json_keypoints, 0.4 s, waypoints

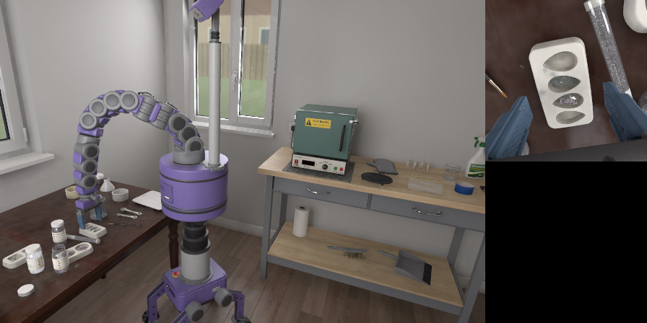R 483 -123 60, 0 1 -100, 88 48 0, 81. Base. Camera 701 1322 820, -57 -76 -32, -80 59 4
{"arm": {"points": [483.2, -123.3, 179.7, 438.6, -146.8, 59.6, 527.3, -98.2, 59.7]}, "base": [0.0, 0.0, 0.000]}

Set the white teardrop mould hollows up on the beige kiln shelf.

{"arm": {"points": [482.6, -124.8, 143.7, 437.8, -148.3, 23.7, 526.3, -99.2, 23.8]}, "base": [0.1, 0.1, 0.000]}
